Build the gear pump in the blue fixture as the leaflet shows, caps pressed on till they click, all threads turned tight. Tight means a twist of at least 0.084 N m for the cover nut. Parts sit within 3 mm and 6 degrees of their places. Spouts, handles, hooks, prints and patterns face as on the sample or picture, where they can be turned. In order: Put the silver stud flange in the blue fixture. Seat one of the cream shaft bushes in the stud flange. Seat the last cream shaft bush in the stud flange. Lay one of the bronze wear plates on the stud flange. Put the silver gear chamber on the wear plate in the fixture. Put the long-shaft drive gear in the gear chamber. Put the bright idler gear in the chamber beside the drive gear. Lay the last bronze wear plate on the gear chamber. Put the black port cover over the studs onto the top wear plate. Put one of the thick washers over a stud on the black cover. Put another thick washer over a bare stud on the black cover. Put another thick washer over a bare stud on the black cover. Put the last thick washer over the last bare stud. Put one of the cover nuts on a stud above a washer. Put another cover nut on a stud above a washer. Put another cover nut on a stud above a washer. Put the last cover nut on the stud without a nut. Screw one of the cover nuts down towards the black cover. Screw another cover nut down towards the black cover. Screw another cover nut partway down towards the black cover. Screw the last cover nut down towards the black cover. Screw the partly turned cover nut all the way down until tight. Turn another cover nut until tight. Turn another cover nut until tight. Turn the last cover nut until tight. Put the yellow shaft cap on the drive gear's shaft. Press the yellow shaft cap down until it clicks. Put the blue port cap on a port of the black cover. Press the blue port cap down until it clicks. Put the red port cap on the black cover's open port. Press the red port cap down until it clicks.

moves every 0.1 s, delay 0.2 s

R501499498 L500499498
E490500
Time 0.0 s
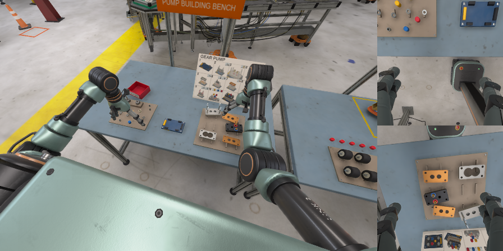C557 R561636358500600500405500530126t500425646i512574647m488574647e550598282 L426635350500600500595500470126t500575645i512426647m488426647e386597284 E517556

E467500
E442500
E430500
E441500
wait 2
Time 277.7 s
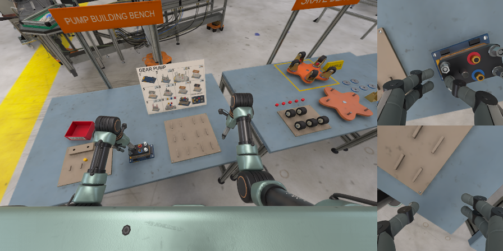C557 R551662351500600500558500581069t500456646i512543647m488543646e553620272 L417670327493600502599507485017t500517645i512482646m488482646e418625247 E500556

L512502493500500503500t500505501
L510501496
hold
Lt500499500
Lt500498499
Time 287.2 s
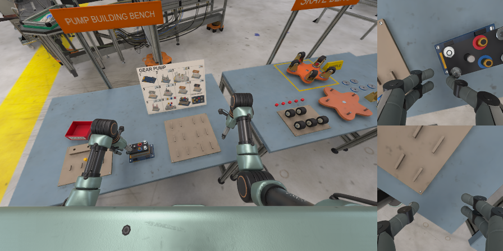C556 R552662351500600500558500581069t500456646i512543647m488543646e553620273 L413671327493600501599507484016t500515644i512482646m488482646e414624247 E500556

L510499503t500503501
L510499497t500504502
L508499493t500505502
L506500489t500506502
L507501489500500501500t500508502
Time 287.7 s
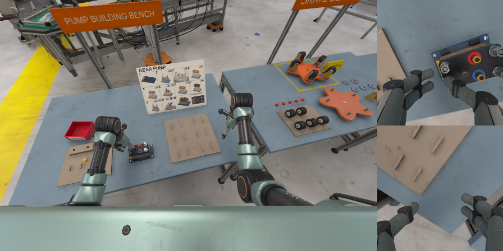C557 R552662351500600500558500581069t500456646i512543647m488543646e553620272 L417670328493600502599507485015t500514644i512482646m488482646e418625248 E500556

L512502491500500502500t500509503
L513502495500500503500t500508503
L508501497t500506502
Lt500501500
Lt500498499
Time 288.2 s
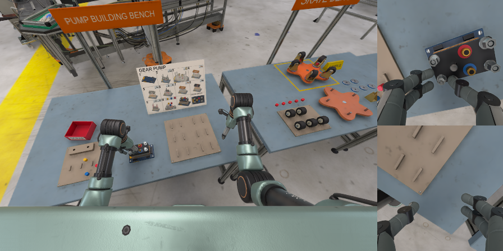C557 R551662351500600500558500581069t500456646i512543647m488543646e552620273 L420671325490599502598510485023t500523647i512482646m488482646e424627246 E500556

Lt500497499
Lt500497499
L500499499
L495498499500500498500t500499500
L489498498499500497500
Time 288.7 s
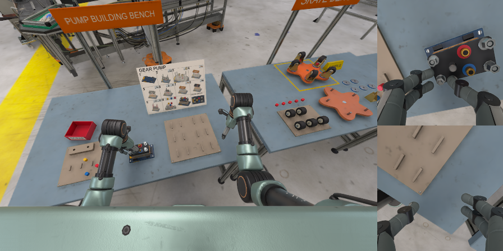C557 R552662351500600500558500581069t500456646i512543647m488543646e553620273 L421671325490599502598510485021t500520645i512482646m488482646e424627246 E500556

L488499495
L490499492500500499500
L490500492t500496499
L489500495t500494498
L489500501t500492498
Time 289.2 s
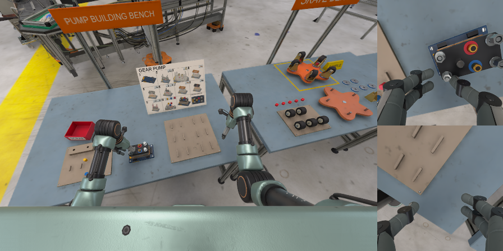C557 R551662351500600500558500581069t500456646i512543647m488543646e552620273 L416671323493600501599507485026t500525647i512482646m488482646e416625244 E500556

L490500506t500490497
L493499510t500487497
L495500512t500485496
L498502512t500483496
L501504510t500483496
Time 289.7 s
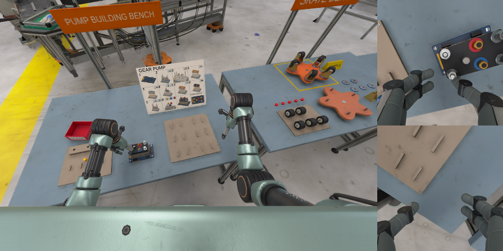C556 R551662351499600500558500581069t500456646i512543647m488543646e552620274 L414670326494600501599506484027t500526646i512482646m488482646e414624248 E500556

L503505506t500484496
L503506502t500487497
L502506497
L500505494t500493499
L496504492t500496499
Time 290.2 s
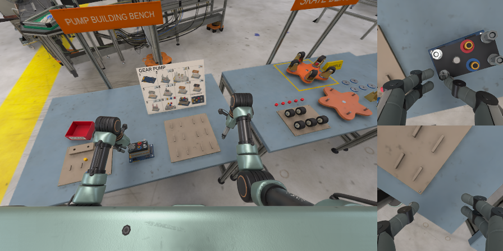C556 R551662351499600500558500581069t500456646i512543647m488543646e552620274 L417670326494600501599506484014t500513644i512482646m488482646e418625248 E500556

L493502492t500497500
L489501494t500498500
L487500497t500497499
L487500502
L489500507
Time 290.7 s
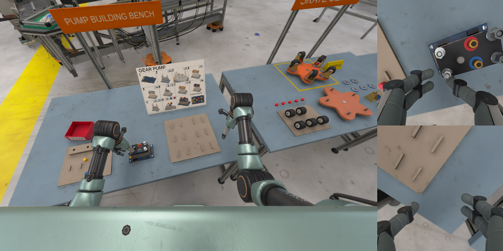C557 R551662351499600500558500581069t500456646i512543647m488543646e552620273 L415671323494600501599506484021t500520647i512482646m488482646e415625244 E500556

L493500511
L498501514
L502502513
L505504512t500494498
L507505508
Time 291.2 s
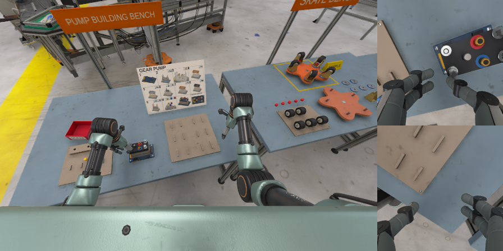C556 R551662352500600501558500581069t500456646i512543647m488543646e552620275 L414670327494600500598506484015t500514644i512482646m488482646e414624249 E500556

L507506503t500501501
L506505498t500505503
L504504494t500508504
L501503493t500511505
L498502493t500513505
